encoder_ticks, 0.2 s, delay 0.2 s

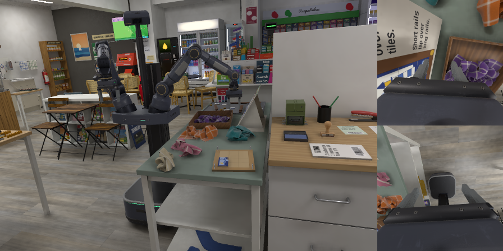R joints -46 35 -18 83 -7 74 34, 445 4 306, 0 0 -100, 0 -100 0, 110. L joints 90 25 -18 81 16 56 -104, -36 683 147, 0 0 -100, 14 -99 0, 57. Torso joints 558. Base. Camera 1787 969 576, -90 -32 -28, -31 95 -8
1519,2450,1845,2990,1966,2888,2429,110,3075,2337,1842,2973,2228,2683,859,57,558,0,0,2048

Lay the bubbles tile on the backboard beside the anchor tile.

1520,2452,1845,2988,1967,2888,2428,110,3074,2337,1841,2973,2228,2683,861,57,558,-125,-3,2048
